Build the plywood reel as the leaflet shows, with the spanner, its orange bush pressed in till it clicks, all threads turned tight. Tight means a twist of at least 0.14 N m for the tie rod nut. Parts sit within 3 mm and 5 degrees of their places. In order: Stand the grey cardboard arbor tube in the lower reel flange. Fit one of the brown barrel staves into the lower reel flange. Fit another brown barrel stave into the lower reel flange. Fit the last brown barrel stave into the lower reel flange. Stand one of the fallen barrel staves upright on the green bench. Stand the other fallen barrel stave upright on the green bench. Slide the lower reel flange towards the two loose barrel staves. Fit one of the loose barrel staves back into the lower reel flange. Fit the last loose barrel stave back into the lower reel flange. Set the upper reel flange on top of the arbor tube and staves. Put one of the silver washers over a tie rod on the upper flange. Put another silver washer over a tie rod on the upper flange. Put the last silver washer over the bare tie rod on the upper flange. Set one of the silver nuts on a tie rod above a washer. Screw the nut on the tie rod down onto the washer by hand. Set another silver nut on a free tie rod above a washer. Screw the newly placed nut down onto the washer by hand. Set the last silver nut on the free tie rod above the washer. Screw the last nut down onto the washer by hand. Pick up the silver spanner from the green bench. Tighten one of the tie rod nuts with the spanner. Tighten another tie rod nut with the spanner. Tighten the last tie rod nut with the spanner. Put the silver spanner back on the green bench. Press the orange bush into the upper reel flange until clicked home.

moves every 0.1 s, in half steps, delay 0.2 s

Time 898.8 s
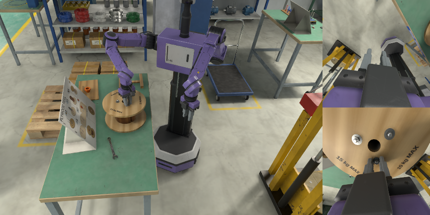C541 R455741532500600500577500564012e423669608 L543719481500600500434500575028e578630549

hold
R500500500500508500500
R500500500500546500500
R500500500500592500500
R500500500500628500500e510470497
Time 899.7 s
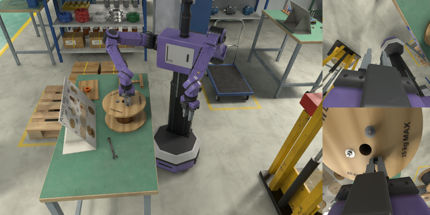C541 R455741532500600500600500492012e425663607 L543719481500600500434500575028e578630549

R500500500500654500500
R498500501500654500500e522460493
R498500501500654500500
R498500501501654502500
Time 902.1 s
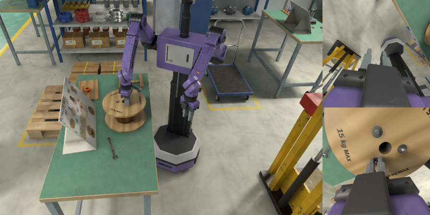C541 R455742532501600500539499592012e473631593 L543719481500600500434500575028e578630549

R500498500498562501500
hold
hold
hold
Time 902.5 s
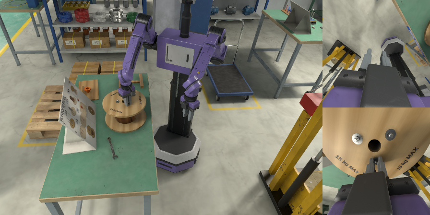C541 R455742532500600500576500565012e479632591 L543719481500600500434500575028e578630549

hold
R500498500500500500510
R500498500500500500509
hold
hold
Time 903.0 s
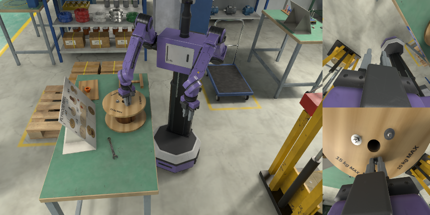C541 R455741532500600500577500564021e479632591 L543719481500600500434500575028e578630549

R500500500500492500500
R500500500500452500500e475498507
R500500500500408500500
R498500501500372500500
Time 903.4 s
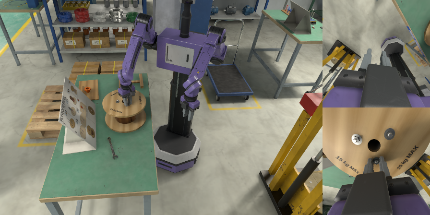C541 R455741532500600500573500568021e479632591 L543719481500600500434500575028e578630549

R498500501500354500500
R498500501500348500500e428502521
R500500500500346500500
R500500500500346500500
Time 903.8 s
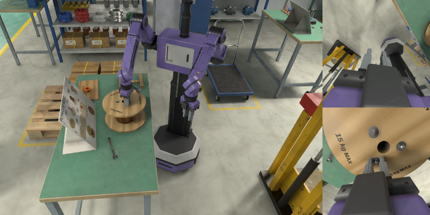C541 R455741532500600500509500600021e469631594 L543719481500600500434500575028e578630549

R500498500500346500500
R500498500500348500500e427520524
R500500500500354500500
R500500500500394500500
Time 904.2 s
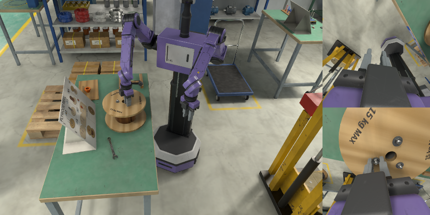C541 R455741532500600500432500573021e458633597 L543719481500600500434500575028e578630549

R499500498500438500500
hold
hold
hold
